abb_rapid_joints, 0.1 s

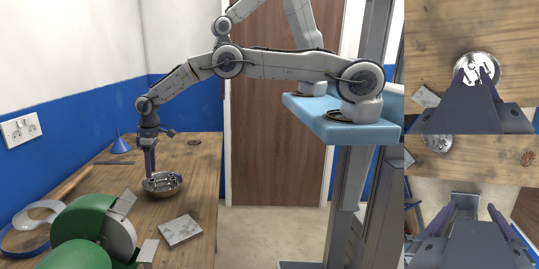R joints -15 12 114 0 54 15, 628 -89 1220, 0 0 -100, 0 -100 0, 80. L joints -7 73 49 -1 54 8, 883 109 986, 7 0 -100, 0 -100 0, 36. Torso joints 893. Camera 602 857 1379, 11 -94 -32, -99 -10 -5
T_ROB_R: MoveAbsJ [-15.5,12.2,113.9,0.0,53.9,15.5], vmax, fine, tool0;
T_ROB_R: g_MoveTo 80.0;
T_ROB_L: MoveAbsJ [-7.4,73.3,48.9,-0.9,53.9,7.9], vmax, fine, tool0;
T_ROB_L: g_MoveTo 36.2;
Set_torso [892.7];

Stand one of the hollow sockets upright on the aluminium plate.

T_ROB_L: MoveAbsJ [-7.4,74.4,48.6,-0.9,53.1,7.9], vmax, fine, tool0;
